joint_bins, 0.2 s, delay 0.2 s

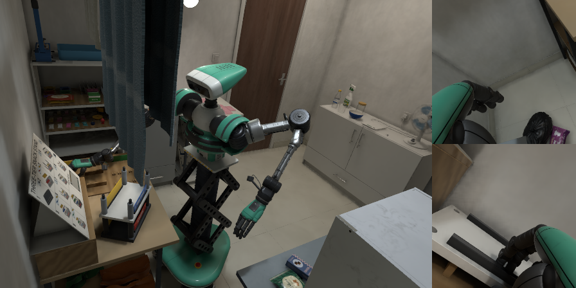R joints 39 52 -62 79 -26 -35 101, 634 -368 48, 55 -13 -82, 80 -19 57, 19, tips 15 30 124, 23 64 125, 6 65 125, -10 40 60, -21 39 54. L joints 61 147 -99 135 113 -20 -32, 171 482 151, -5 0 -100, -100 -1 5, 96, tips 15 12 123, 21 -106 124, 4 -106 125, -13 -107 122, -28 -104 102. Torso joints 314. Base. Camera 937 990 1014, -62 -62 -47, -75 65 13

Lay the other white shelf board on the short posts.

130 132 128 134 135 126 122 12 128 128 128 128 128 128 128 128 128 128 128 128 128 129 127 129 128 127 128 128 128 127 255 128 128 128 128 128 128 128 128 128 128 128 128 128 128 128 128 128 128 128
